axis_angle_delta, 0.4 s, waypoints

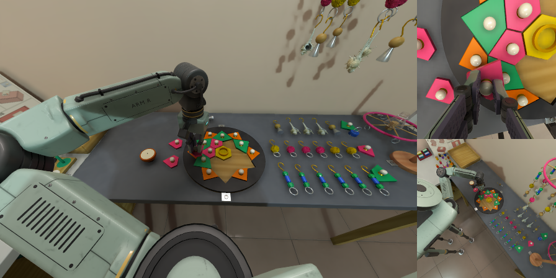R 583 -54 77, -1 1 -100, -53 -85 0, 16. Base. Head -13 45. Camera 236 -19 462, 69 -16 -70, -23 -97 0

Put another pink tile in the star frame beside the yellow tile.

position: 3.2 -11.9 -0.2; rotation: -0.07 -0.06 1.00 8.8; gripper: 0.0
base: 0.0 0.0 0.0
